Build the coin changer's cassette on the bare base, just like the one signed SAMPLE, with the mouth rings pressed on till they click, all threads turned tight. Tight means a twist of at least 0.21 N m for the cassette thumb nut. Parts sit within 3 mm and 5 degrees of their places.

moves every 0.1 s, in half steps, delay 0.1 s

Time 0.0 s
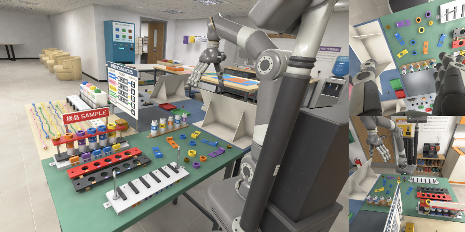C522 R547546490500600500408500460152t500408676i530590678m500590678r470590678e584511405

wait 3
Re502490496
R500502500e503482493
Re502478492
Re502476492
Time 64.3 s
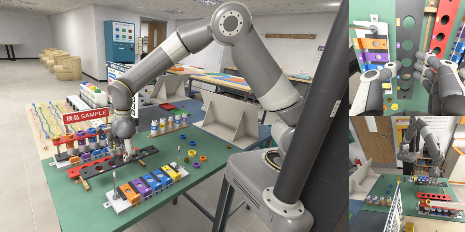C522 R456609407498600501435498576033t500474676i530530678m500530678r470530678e535486388

R589426475
R587436472
R577456468
R563478468
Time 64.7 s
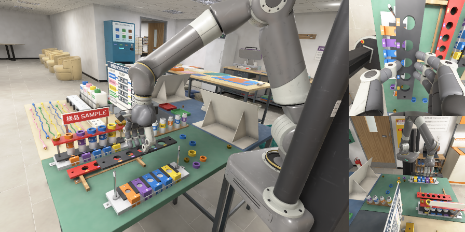C522 R475593402497600501435497576033t500474676i530530678m500530678r470530678e556472383

R540500474
R522514483
R509516492
R503510498
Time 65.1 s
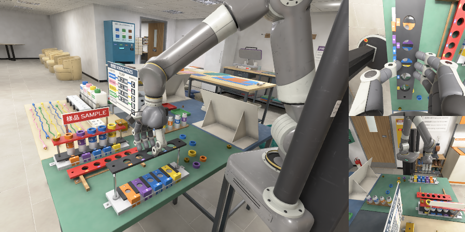C522 R483594397498600501435498576033t500474676i530530678m500530678r470530678e565469381

hold
R500500500
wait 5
R500500500
R500504500
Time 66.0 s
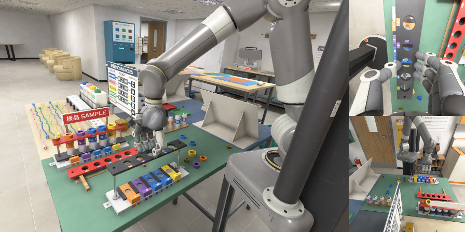C522 R483595397499600501435498576033t500474676i530530678m500530678r470530678e564469381

R500506500
R501508502
R501508502
R502508499
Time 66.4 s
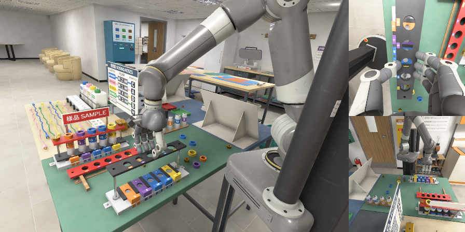C522 R483596397499600501435498576033t500474676i530530678m500530678r470530678e563469381

R500508500
R500508500
R500506500
hold
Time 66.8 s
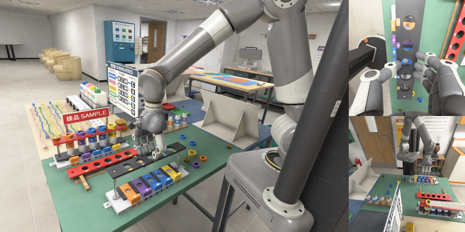C522 R483599397499600501435498576033t500474676i530530678m500530678r470530678e562470381

hold
hold
R501514502
R501534502
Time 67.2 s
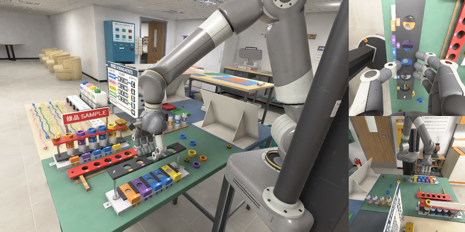C522 R483599397499600501435498576033t500474676i530530678m500530678r470530678e561470381

R500554500
R502568499
R502572499
R500568500
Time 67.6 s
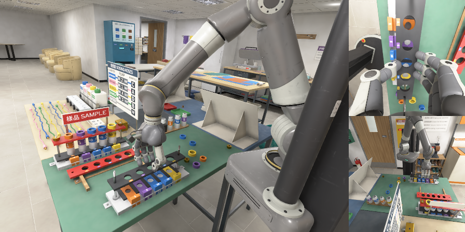C522 R484613397499600501435499576033t500474676i530530678m500530678r470530678e555473383

R500554500
R500538500
R503520501
R503510501
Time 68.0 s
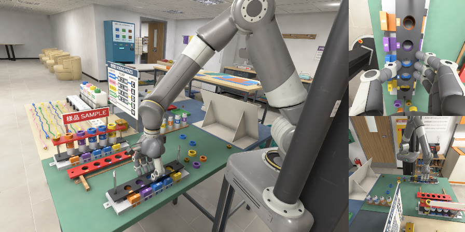C522 R483624397499600501435499576033t500474676i530530678m500530678r470530678e546478385

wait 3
Rt500518493i500490497m500490497r500488497
Rt500504498i500496499m500496499r500496499
Rt500494500i500501500m500501500r500501500
Rt500493500r500502500
Rt500492500i500502500m500502500
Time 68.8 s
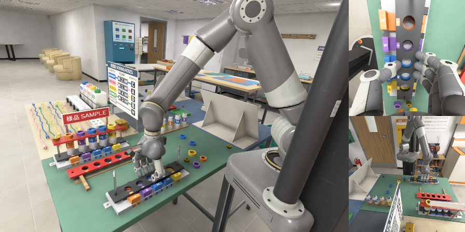C522 R484624397499600501435498576033t500473675i530530678m500529678r470529678e546478385

Rt500496500i500501500
hold
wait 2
R500498500
R500490500
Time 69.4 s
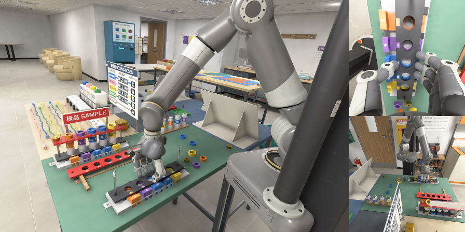C522 R484624397499600501435498576042t500466676i530531678m500531678r470531678e546478385

R500482500
R500474500
R500472500
R500480500
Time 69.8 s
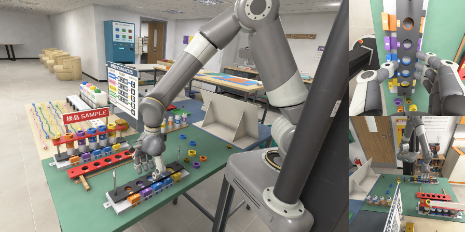C522 R483620397498600501435498576042t500466676i530531678m500531678r470531678e548477384

R500488500
hold
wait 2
Rt500497501i500505502m500503501r500505501
Rt500483505i500523504m500517504r500520503
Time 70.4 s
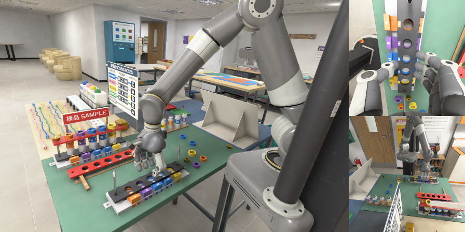C522 R483618397499600501435498576042t500466676i530531678m500531678r470531678e550476384

Rt500462506i500556500m500534505r500560498
Rt500448500i500572488m500548500r500576485
Rt500456496i500562480m500542496r500562480
Rt500474494i500539479m500526495r500530486
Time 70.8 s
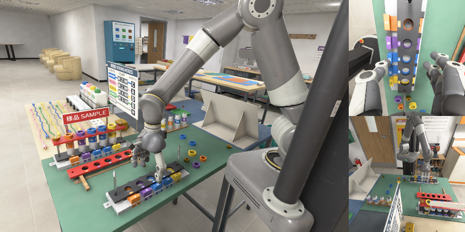C522 R483618397499600501435498576106t500434682i530583680m500564683r470585679e550476384

Rt500488496i500520485r500514490
Ri500510491r500510492
Ri500505496r500509493
R501498502t500507499m500492499
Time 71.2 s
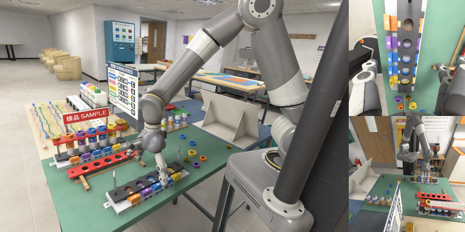C522 R483618397499600501435498576152t500409677i530622659m500590678r470619661e550476384

R501494504t500512500m500489500
R502490513m500489499
R502486525t500509499m500489500
R502484539t500507499m500489500
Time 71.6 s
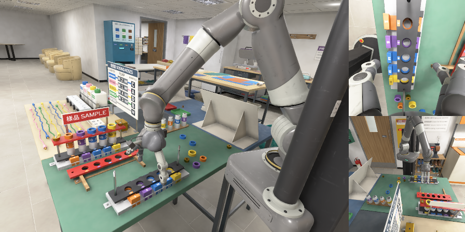C522 R484616398499600501435498576137t500418677i530625657m500579678r470625657e551475384

R504484553t500507499m500488500
R504484564t500507500m500489500
R505484573t500507500m500489500e504502517
R505484580t500508500m500488500
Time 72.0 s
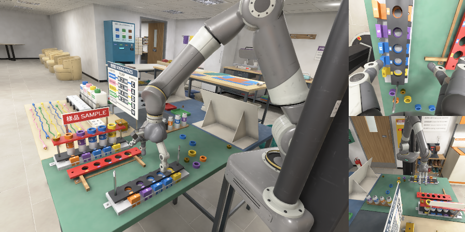C522 R484613410498600501435498576115t500426676i530625657m500565678r470625657e553475388

R505482583t500509500m500488500
R507484587t500509500m500488500
R507486587t500509500m500488500
R506486585503500501500t500509500m500488500
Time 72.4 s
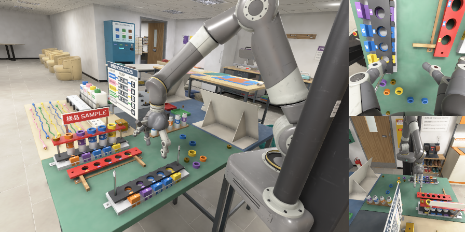C522 R485609428499600501435498576092t500435676i530625657m500550678r470625657e553476394

R506486585t500510500m500490500
R506486585t500510500m500495500
R507486587t500509500m500496500
R507488587t500511500m500498500
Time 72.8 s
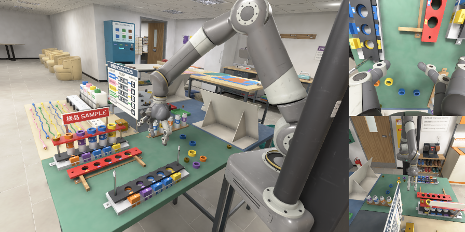C522 R487606450499600502435498576068t500447676i530625657m500538678r470625657e553479403

R507488587t500512500
R506488585t500502499m500496499
R507490587t500509498i500497502m500484496r500497502
R507492587t500501500i500500499m500499500r500499500
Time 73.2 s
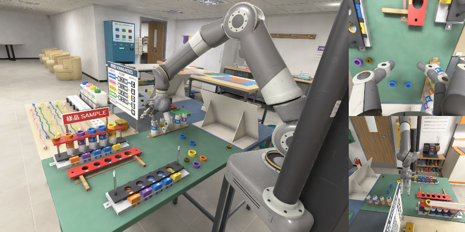C522 R488603466499600502435498576056t500456676i530625657m500536678r470625657e552482410

R507492587501502502500t500510499i500498501m500492498r500498501
R504494586t500502501i500502498m500509502r500502498
R507496587i500502499
R507498587
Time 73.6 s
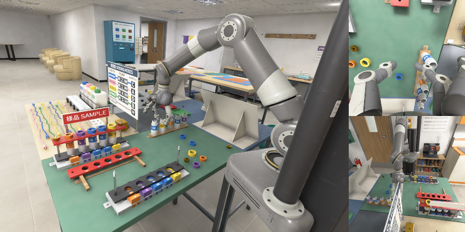C522 R489601488498600502435498576046t500462676i530623658m500531677r470623658e549491422

R506500582
R505502573503500501500
R505506562
R503508548
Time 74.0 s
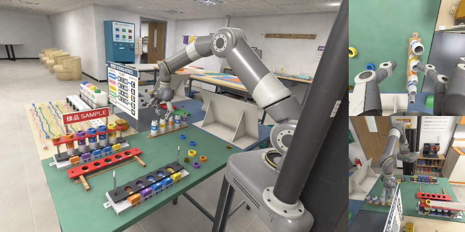C522 R490602504498600502435497576052t500461676i530625657m500536678r470624657e548498430

R502510539
R500512526
R501514512
R501512502
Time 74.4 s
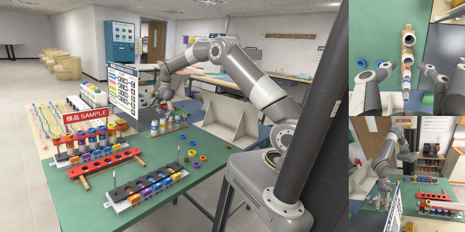C522 R490604513498600502435497576052t500461676i530625657m500536678r470624657e547505436

R500508500
hold
hold
hold
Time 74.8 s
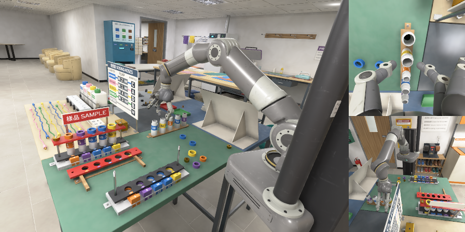C522 R490606513498600503435497576052t500461676i530625657m500536678r470624657e547505436

hold
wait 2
R501516502
R499534503t500505500m500496500
R499550503t500512500m500489500
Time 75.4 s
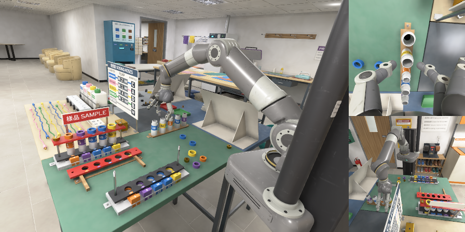C522 R490608513498600503435497576052t500461676i530625657m500536678r470624657e546505436

R498550501t500504499i500499501m500495499r500499501
R500536500t500503500i500499500m500498500r500501500
R500518500t500502500m500498500
R500508500t500507499i500499501m500491498r500497503
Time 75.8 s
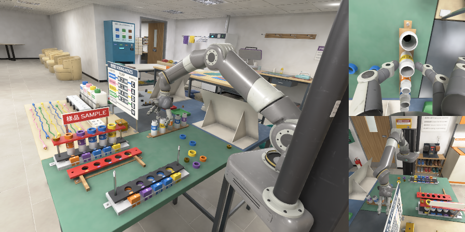C522 R490617514498600503435497576040t500467676i530623659m500530678r470625657e545510438

R500502500t500511497i500498502m500484495r500493506
Rt500512496i500495504m500482494r500493506
Ri500492506m500483495r500492506
R500498500i500491506m500483495r500492506
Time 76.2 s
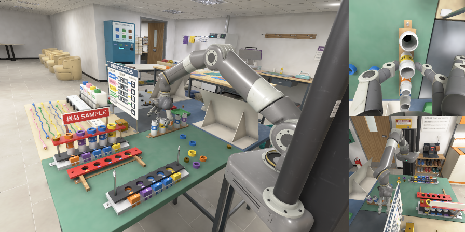C522 R490618514498600503435497576035t500470675i530617663m500528677r470619662e545510438

R500490500t500511497i500492506r500492506
R501478497i500492505m500482495r500492505
R502464484i500492505r500492505
R502456467i500497502r500492505
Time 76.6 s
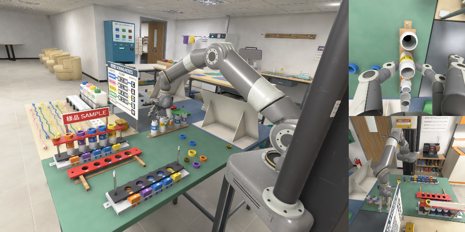C522 R490614512498600503435497576034t500470675i530605672m500528678r470607670e546507437

R501456440i500496502r500492505
R502464412
R499470393i500498501
R499476386i500497501r500499500
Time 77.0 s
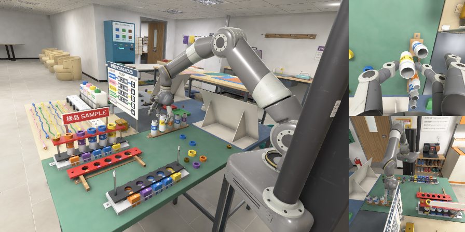C522 R490606498497600503436496576034t500470675i530601674m500528678r470600674e548496428

R499482383
R501486382i500497501r500499500
R501490382499500498500i500496501r500497501
R504492382
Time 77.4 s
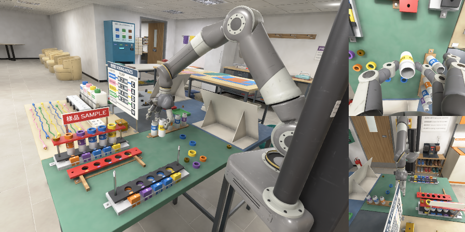C522 R491602471497600504436496576034t500470675i530598675m500528678r470599675e553483413

R507496383i500497501r500496501
R511498382
R517500384
R519502384499500498500
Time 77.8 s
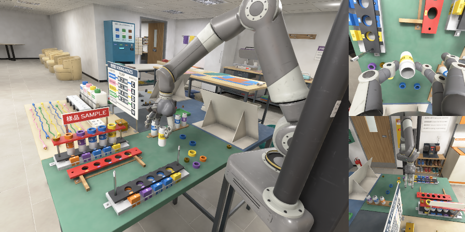C522 R493602445498600504436496576034t500470675i530595676m500528678r470594676e559474399

R524506388
R530510396
R530514415
R528516434
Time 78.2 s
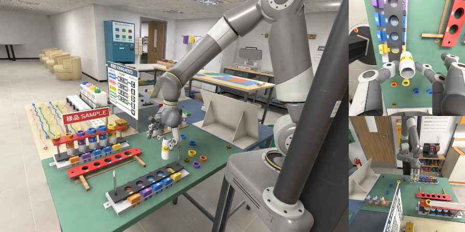C522 R499604421498600504436496576034t500470675i530595676m500528678r470594676e566469389

R520518458499500498500
R512520478
R504516492
R502510499
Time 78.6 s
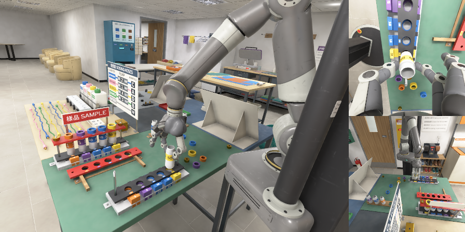C522 R503608413499600504436496576034t500470675i530595676m500528678r470594676e568468385

hold
R500502500
hold
hold
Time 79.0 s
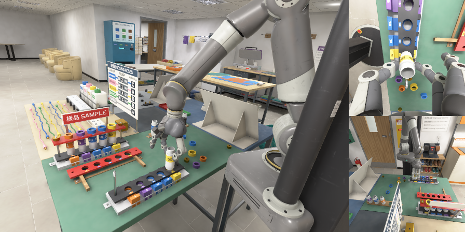C522 R503609413499600504436496576034t500470675i530595676m500528678r470594676e567468386

hold
R500500500
R500504500
R500506500
R500508500
R500508500
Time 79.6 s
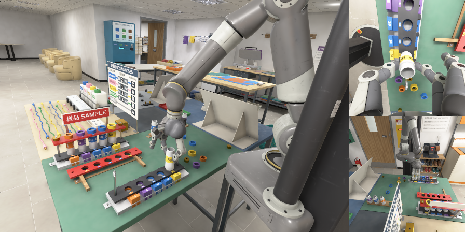C522 R503610413499600504436496576034t500470675i530595676m500528678r470594676e567469386

R500508500
R500508500
R500508500
hold
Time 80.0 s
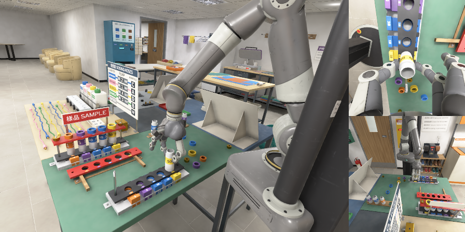C522 R503612413499600504435496576034t500470675i530595676m500528678r470594676e565469387

R500502500
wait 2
R500500500t500508498m500486496
Rt500503499m500495499
R500498500t500499500m500501500
R500496500t500498500m500502500
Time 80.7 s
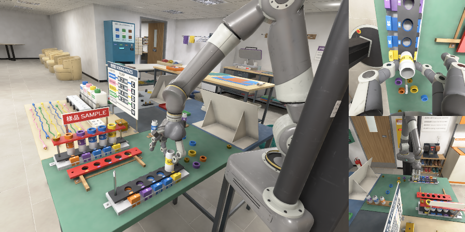C522 R503612413499600504435496576036t500469675i530595676m500528678r470594676e565469387

R500488500t500497500m500503500
R500476500t500496500m500504500
R499458503t500495500i500514493m500505500r500514493
R495442511i500520489r500517491
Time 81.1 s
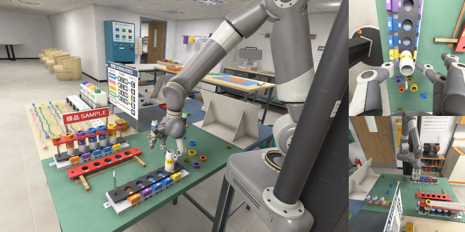C522 R502608413499600504435496576043t500466676i530595676m500533678r470594676e567468386

R484438534t500497500r500521488
R476442561i500515489r500515490
R475456589i500512491r500512491
R478470605i500509493r500508493e469512530
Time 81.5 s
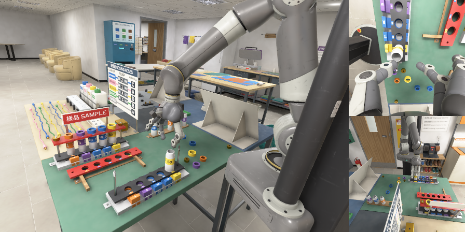C522 R498594426499600504435496576050t500463676i530620661m500535678r470619662e571467387

R485484615i500505496e464518536
R491494616r500503497e465522545
R494500619e466524551
R496506620501500502500e465528556
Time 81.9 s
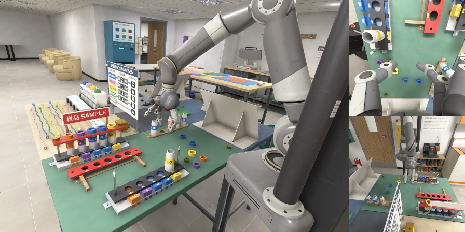C522 R495592448499600503435497576050t500463676i530624657m500535678r470624657e565471394

R496512618r500501500e465534559
R493516617501500502500
R487518614
R478522613
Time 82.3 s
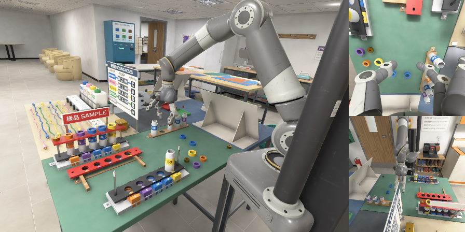C522 R494595475499600503435497576050t500463676i530625657m500535678r470626656e556479408

R467526606501500502500
R456526596
R450526574
R451524549
